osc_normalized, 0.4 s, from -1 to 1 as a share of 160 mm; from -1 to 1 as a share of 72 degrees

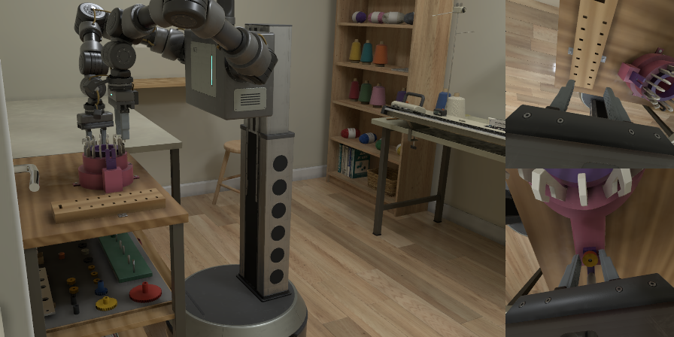R 471 -144 79, 0 0 -100, 99 14 0, 34. L 473 240 212, 0 0 -100, -2 -100 0, 55. Base. Camera 807 1631 531, -45 -85 -29, -88 47 2

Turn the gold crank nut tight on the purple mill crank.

[0.002, 0.001, -0.003, -0.004, 0.005, 0.602, 0.65, 0.000, 0.000, 0.000, 0.000, 0.000, 0.000, 0.00, 0.000, 0.000, 0.000]
